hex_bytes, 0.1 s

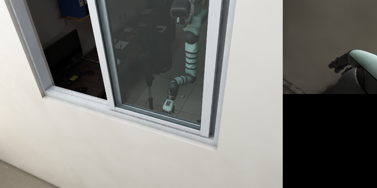R 104 1407 1534, 0 100 0, -47 0 -88, 96, tips 15 -12 123, 26 105 124, 5 106 125, -16 106 122, -40 102 103. Base. Camera 2391, -5 61 79, 100 8 0

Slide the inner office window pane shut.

8018017FF7FF8007FF000800800800800800800800800800800800800800800800800800800
